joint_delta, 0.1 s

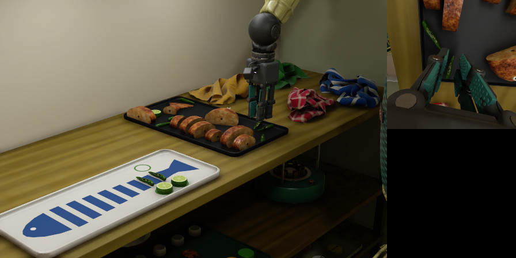R joints 156 48 4 137 -77 -45 6, 487 -341 66, 1 2 -100, 73 -69 -1, 22. Torso joints 609. Base. Camera 353 1330 656, 18 -92 -36, -98 -19 0

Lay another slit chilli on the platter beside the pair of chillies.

R523523463505480490421500 T501 B500500500
